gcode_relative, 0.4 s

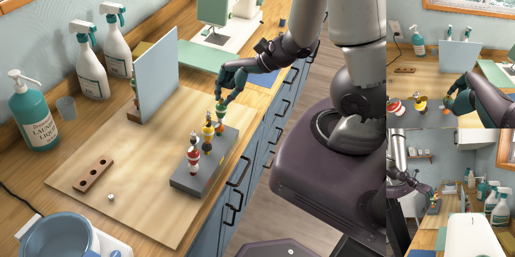R 366 -11 1050, 9 49 -87, 98 -17 0, 4, tips 15 33 124, 16 59 125, 7 45 66, -10 42 59, -22 41 53. Base. Camera 11 580 1608, 43 -57 -70, -79 -61 0

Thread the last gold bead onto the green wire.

G91 G1 X4.5 Y10.7 Z24.2 A0.0 B0.1 C2.0 S11.3
M100 (thumb) -0.9 -11.5 1.7
M100 (index) -2.1 10.1 1.4
